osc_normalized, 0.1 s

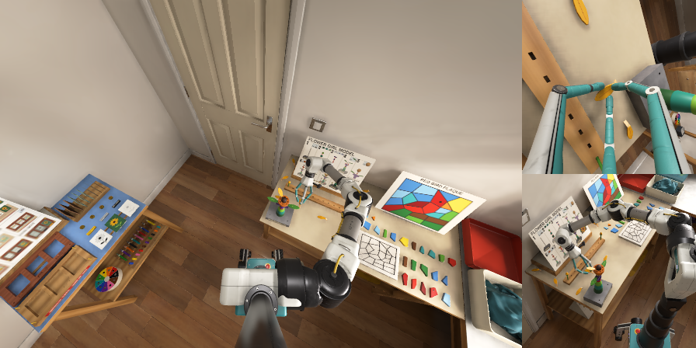R 470 -264 39, -54 16 -82, -15 95 28, 18, tips 0 -17 199, 11 6 198, -15 10 199. Base. Camera 52 -8 1156, 49 1 -87, 2 -100 0

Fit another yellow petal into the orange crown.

[0.000, 0.000, 0.000, 0.000, 0.000, 0.000, 0.96, 0.000, 0.000, 0.000, 0.000, 0.000, 0.000, 0.000, 0.000, 0.000, 0.000, 0.000, 0.000]
